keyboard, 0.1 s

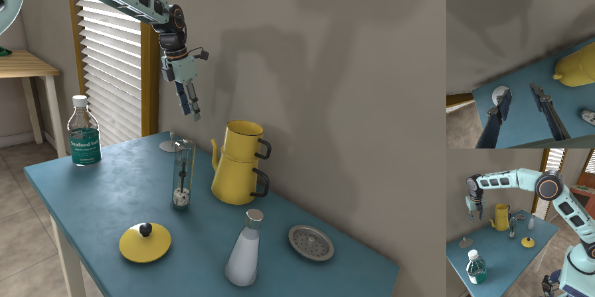R -68 284 796, 26 94 21, 63 0 -78, 49. Base. Camera 468, 6 45 89, 99 -14 0

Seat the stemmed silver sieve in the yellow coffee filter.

> a12 f15 w13 q4 x4
